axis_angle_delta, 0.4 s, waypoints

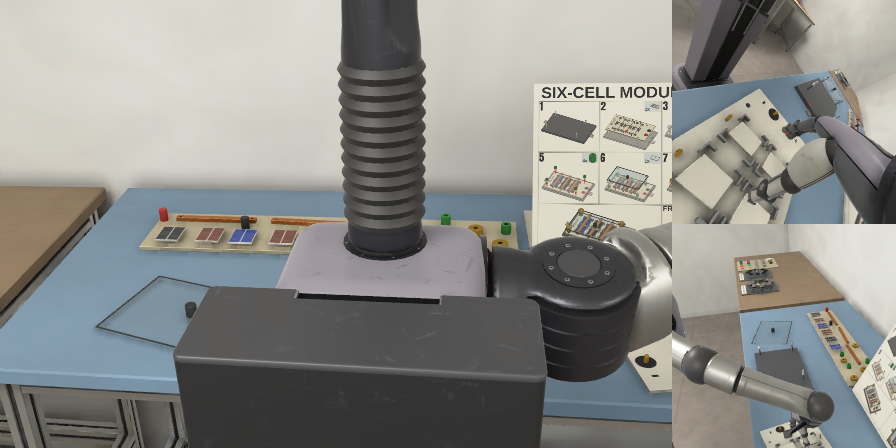R 463 -397 46, 0 0 -100, -21 98 0, 81, tips 13 -8 104, 20 87 105, 5 87 105, -8 34 56. Base. Camera -544 -68 694, 88 16 -45, 15 -99 -5

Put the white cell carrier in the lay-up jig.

position: -0.4 -0.7 -3.2; rotation: -0.27 0.16 -0.95 0.2; thumb: 0.0 0.0 0.0; index: 0.0 0.0 0.0; middle: 0.0 0.0 0.0; ring: 0.0 0.1 0.0
base: 0.0 0.0 0.0
